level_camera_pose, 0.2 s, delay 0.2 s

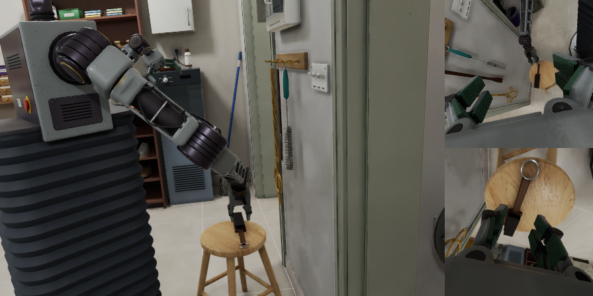R 14 629 1345, -3 89 46, -100 0 -7, 52. L -237 65 1546, 56 66 -50, -83 39 -41, 112. Camera 1210, -2 25 97, 100 9 0
R503657586497589546400500493052 L441516637556566450417539459112

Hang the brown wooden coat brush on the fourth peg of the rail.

R504667586 L441526636556566450417539459112
